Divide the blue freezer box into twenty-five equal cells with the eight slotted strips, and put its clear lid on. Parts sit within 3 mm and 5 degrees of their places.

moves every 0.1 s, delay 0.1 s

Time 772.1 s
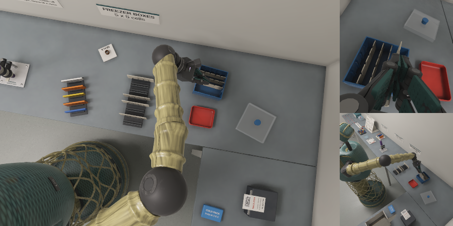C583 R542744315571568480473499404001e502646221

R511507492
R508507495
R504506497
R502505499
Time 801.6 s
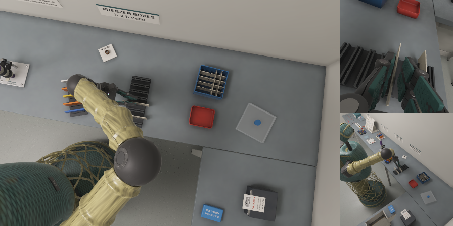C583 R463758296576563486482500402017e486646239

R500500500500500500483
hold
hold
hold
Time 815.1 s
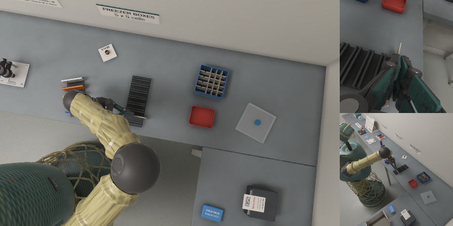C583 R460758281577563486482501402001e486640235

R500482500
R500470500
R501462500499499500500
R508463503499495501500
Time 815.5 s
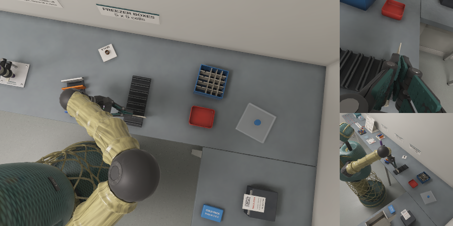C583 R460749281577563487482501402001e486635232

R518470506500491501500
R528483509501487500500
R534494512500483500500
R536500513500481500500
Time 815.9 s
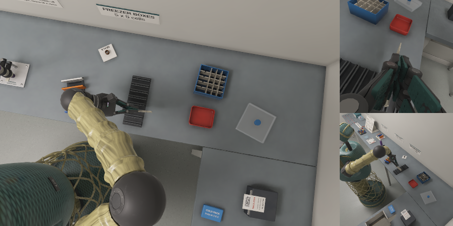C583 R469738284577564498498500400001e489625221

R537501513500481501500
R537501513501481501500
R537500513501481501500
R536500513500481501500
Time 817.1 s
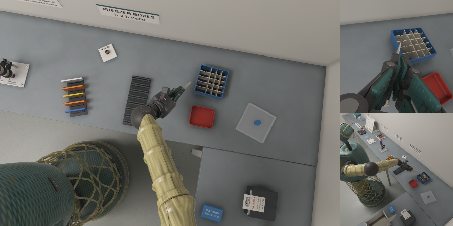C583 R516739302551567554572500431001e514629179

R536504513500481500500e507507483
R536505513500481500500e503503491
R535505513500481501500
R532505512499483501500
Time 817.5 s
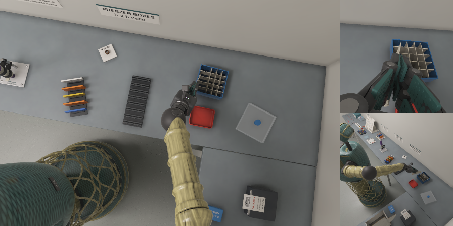C583 R532741307534567566589500454001e517632171

R528505510499485500500
R521503508500489500500
R514501505500493500500
R507500502
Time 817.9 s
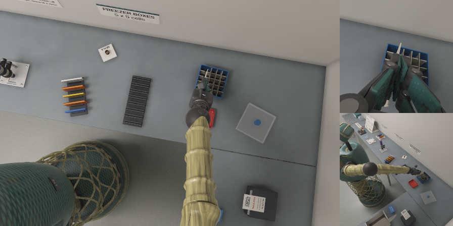C583 R543743311519568571596501473001e514629177

R501500501500499500500
R500500500
hold
R500500501
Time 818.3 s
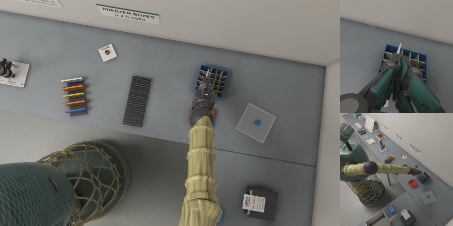C583 R544743311518568571597501474001e513627179

R499502506
R499504511
R500506514500499499500
R500507514
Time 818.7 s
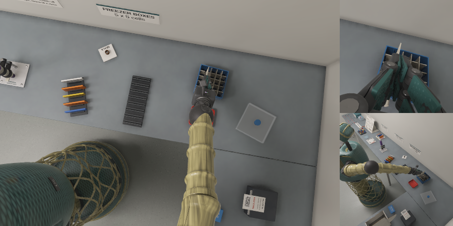C583 R544744314518568571597501475001e512628182

R500506510
R500506505
R500505503
R500503502
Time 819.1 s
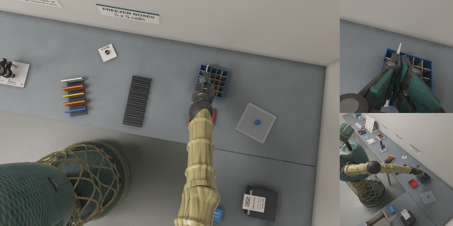C583 R544747318518568571597500475001e513631186

R500501502
R500500503
hold
hold
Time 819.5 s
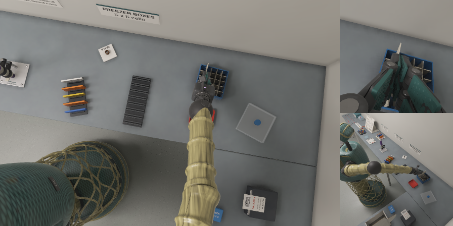C583 R544748319518568571597500475001e513633186

hold
R500501500501500500500
R500502500502500499500
R500504498503500499500
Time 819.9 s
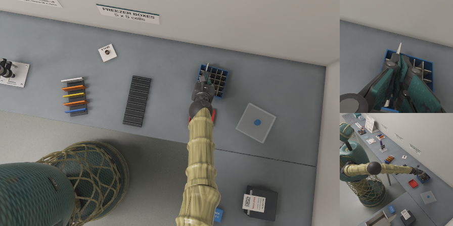C583 R544748319518567572597500475001e514633186

R500504498504500499500
R499505499
R499505499502500499500
R499508500502500500500
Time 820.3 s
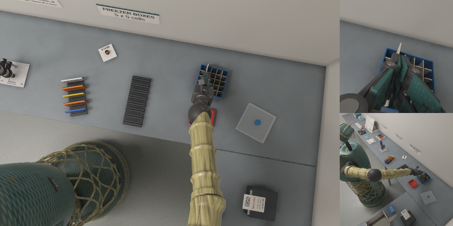C583 R544750319519564575597500475001e521643178

R500512499
R501515499
R500516500
R500513500
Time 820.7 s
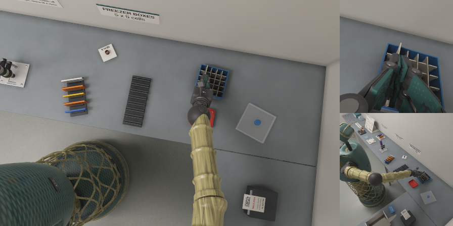C583 R544756318519563575597501475001e525651175

R500510500
R500506500
R499504500
hold
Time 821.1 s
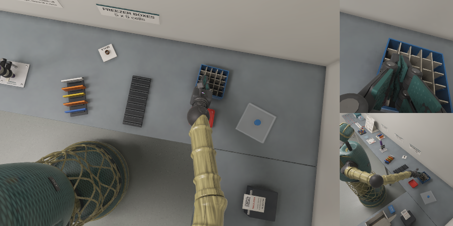C583 R544759318519563575597500475001e527656175

hold
hold
R499501501500500500510
R499501501500500500507
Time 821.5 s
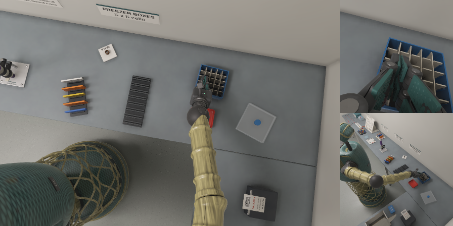C583 R544759318519563575597500475001e527656175

hold
R500501501
hold
hold
R500492501
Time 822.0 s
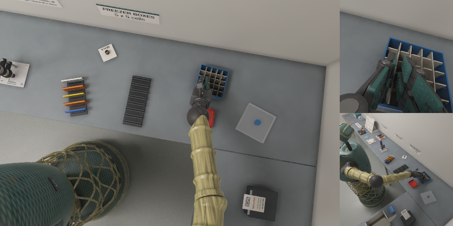C583 R544759318519563575597500475012e527656174

R500483501
R502472499500502500500
R507467494500504499500
R519477484500510499500
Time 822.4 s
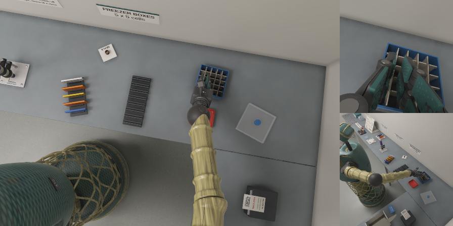C583 R544753318520563575597500474013e525650174

R530491476501516500539
R536499472502518500500
R537499471501518499500e508512477
R535498472501519499500e505508482
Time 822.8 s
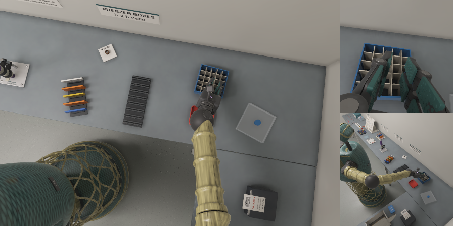C583 R556747309535562570589500455036e526650165

R534498472501519499500e504508485
R535500472501519499500
R536500471501519499500
R534501472501519499500
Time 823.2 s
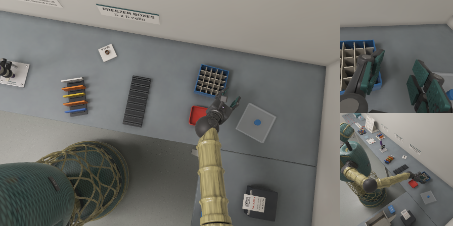C583 R571746297554560559573500432052e528653158

R533500472501519498500
R534502472501519498500
R535503472500519499500
R532503474500517499500
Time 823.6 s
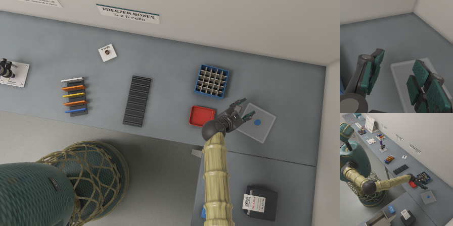C583 R586747284570558542552501414052e529656155

R527502478500515499500
R520502483500512499500
R513501489500508499500
R506501495
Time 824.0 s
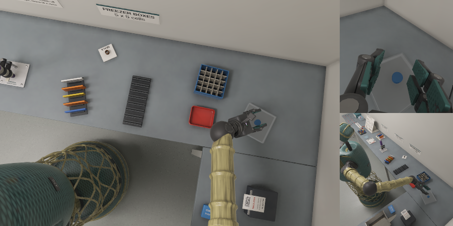C583 R599748274578557526532500405052e530658156

hold
hold
hold
hold
R503504500
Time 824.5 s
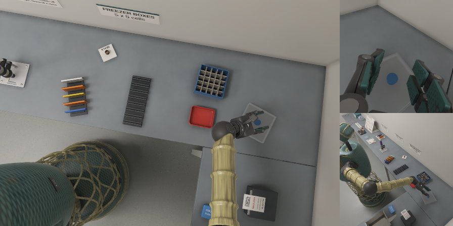C583 R600748273579557524529500404052e530658156

R507510501
R511517501
R513521502
R511522502
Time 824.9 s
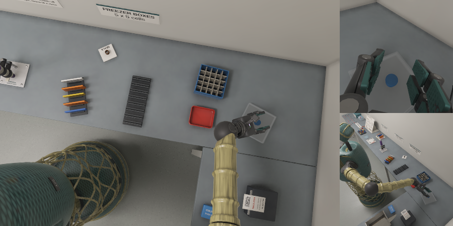C583 R604754273579557523528500404052e531661158

R507520501
R503515501
R501512501
R500506501
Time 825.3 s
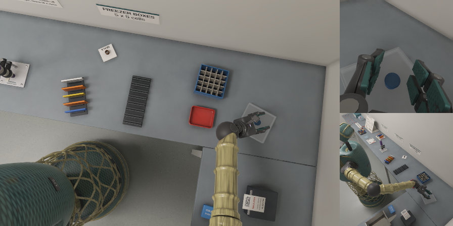C583 R607762274579557524529500404052e532667160

R500502500
hold
R499500500500500500460
R499500500500500500460
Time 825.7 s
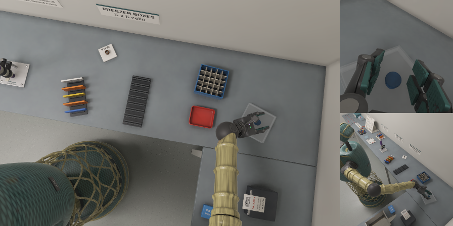C583 R607763274579557524529500404051e532668161

R500500500500500500460
R500499500500500500473
hold
hold
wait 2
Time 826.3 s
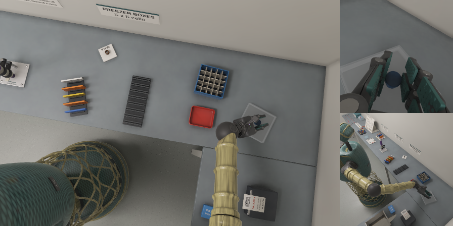C583 R607763274579557524529500404027e532668161

hold
hold
R499499500
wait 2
R499491500
R499481500
R499469500
R499459501
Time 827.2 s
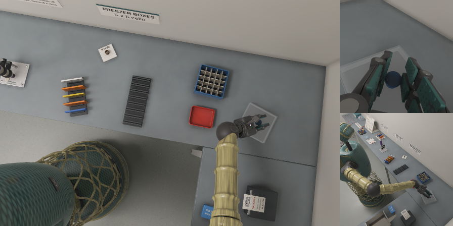C583 R607760273579557524529500404027e532666160

R498452502
R495452505
R483469516500498500500
R470490528499496501500
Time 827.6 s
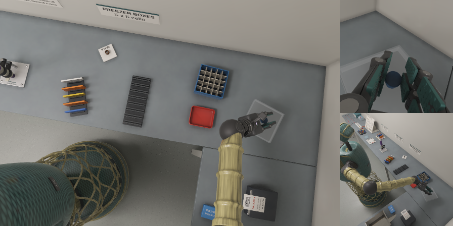C583 R606741274579557524529500404027e529656157

R463503536499495501500
R462505537499495501500
R461505536500494502500
R461504536500494502500
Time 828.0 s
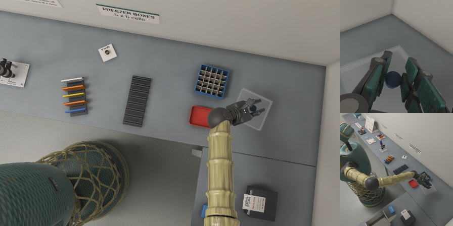C583 R591739288576558528535500406027e527653165

R462505537500494502500
R462505537499494501500
R461506536499494501500e493498530
R461507535500495502500
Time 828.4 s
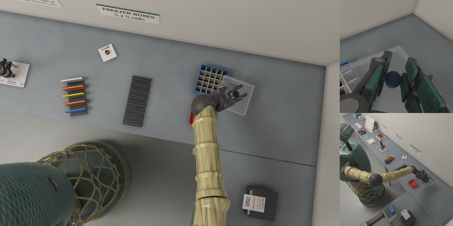C583 R575741304572560534543500410027e525653176

R465508533500495502500
R470508529499495501500
R478506521
R485504513500498501500
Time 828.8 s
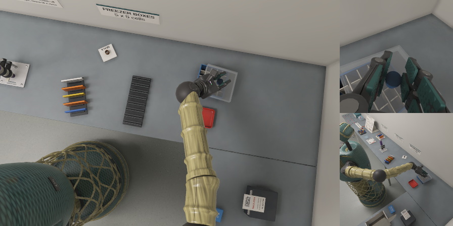C583 R560745318568562539550500413027e522653188

R493501506
R498500501500499500500
R500499500
hold
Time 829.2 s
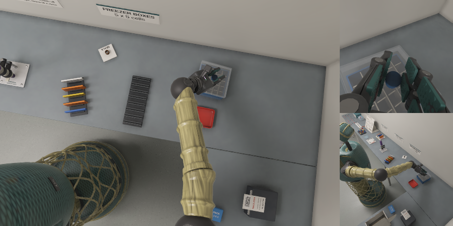C583 R556746321567563540551500414027e521654191

R500500500
R502503501
R503506502
R502507501
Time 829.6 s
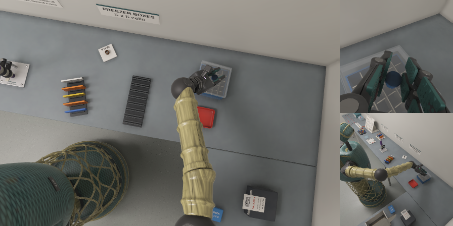C583 R556747322567563540552500414027e522655192

R500506499
R497504498
R496503498
R497503499501501499500
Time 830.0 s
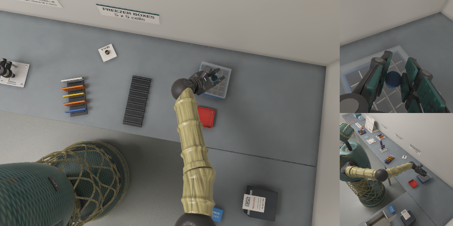C583 R556749321567563540552500414027e522656192

R498502499501501498500
R497503499501500497500
R497504499502500497500
R498505499502500497500
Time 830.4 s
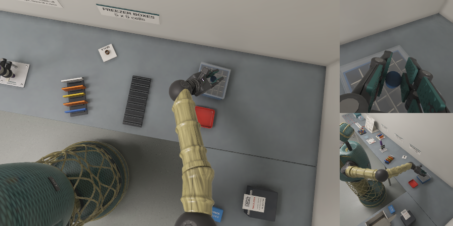C583 R555751321569560541551500414027e522657193

R499505499501500498500
R500505500501500499500
R500505500
R501504500
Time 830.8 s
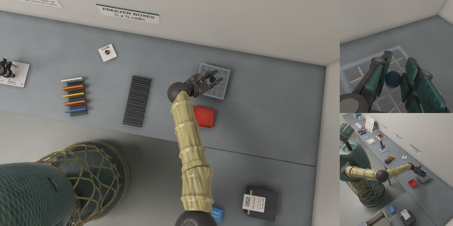C583 R555753321571557542551500414027e523659193

R500503500
R500502501
R499502501
R500501500
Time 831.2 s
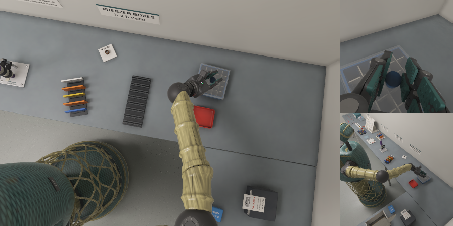C583 R555755321571557542551500414027e523660193

hold
hold
R499501500500500500525
hold
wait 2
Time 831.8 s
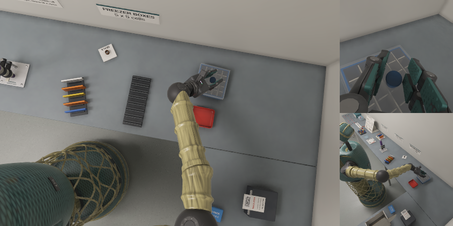C583 R555755321571557542551500414047e523661193

R500496499
R500490499
R497480499
R493472497
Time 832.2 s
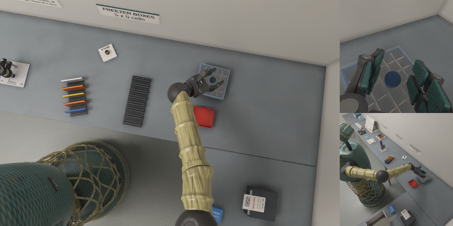C583 R555753321571557542551500414052e523659193

R487465493
R480463488
R478464487
R480469488
